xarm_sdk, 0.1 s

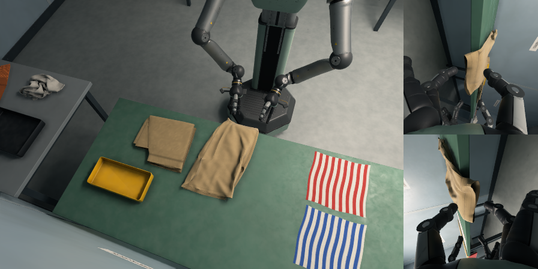R 529 -83 5, 92 20 -34, -34 -8 -94, 50, tips 0 -35 145, 23 101 131, 0 33 146, -23 103 129. L 528 76 5, 93 -21 -31, 30 -7 95, 50, tips 0 34 145, 23 -102 129, 0 -33 146, -23 -102 129. Base. Camera 1321 145 1280, -41 -24 -88, -35 93 -10
right.set_servo_cartesian([529.3, -82.5, 5.3, -110.2, -0.5, -77.8])
right.set_gripper_position(338)
right.move_thumb(0.0, -34.8, 144.8)
right.move_index(23.0, 100.7, 130.9)
right.move_middle(0.0, 33.1, 146.4)
right.move_ring(-23.0, 102.7, 129.2)
left.set_servo_cartesian([527.8, 75.6, 5.1, 108.2, -0.1, 77.4])
left.set_gripper_position(335)
left.move_thumb(0.0, 34.3, 144.8)
left.move_index(23.0, -102.2, 128.9)
left.move_middle(0.0, -33.1, 146.5)
left.move_ring(-23.0, -102.4, 128.8)
base.move(0.0, 0.0, 0.0)

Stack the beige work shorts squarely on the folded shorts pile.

right.set_servo_cartesian([530.1, -79.7, 0.4, -105.9, -0.5, -77.6])
right.set_gripper_position(339)
right.move_thumb(0.0, -34.5, 144.7)
right.move_index(23.0, 103.2, 128.4)
right.move_middle(0.0, 32.6, 146.7)
right.move_ring(-23.0, 102.6, 130.0)
left.set_servo_cartesian([527.4, 72.3, -0.3, 105.5, 0.0, 78.2])
left.move_thumb(0.0, 34.2, 144.9)
left.move_middle(0.0, -32.5, 146.4)
